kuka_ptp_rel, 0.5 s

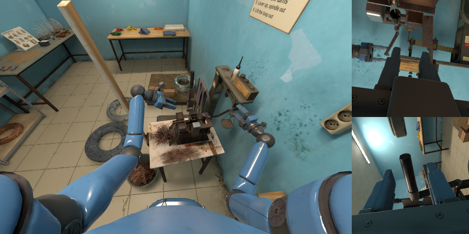R joints 36 7 106 -109 57 30, 606 -379 370, 96 28 -5, -5 -1 -100, 50. L joints -3 34 90 54 -100 124, 630 14 391, 15 -80 -58, 98 17 2, 32. Torso joints 786. Base. Head 0 50. Camera 107 0 907, 64 0 -77, 0 -100 0

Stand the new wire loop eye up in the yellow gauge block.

R: PTP_REL {A1 5.27, A2 -3.37, A3 4.43, A4 2.33, A5 4.96, A6 -0.54}
L: PTP_REL {A1 1.87, A2 -8.75, A3 4.75, A4 -7.62, A5 -4.05, A6 -5.25}
